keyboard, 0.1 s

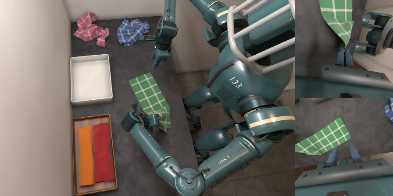R 88 895 601, -16 99 -3, -16 1 99, 37. L 102 975 323, 55 79 25, 81 -59 7, 3. Camera 1063, 5 91 42, 100 -6 0

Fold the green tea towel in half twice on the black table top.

L> a4 f4 s4 z2
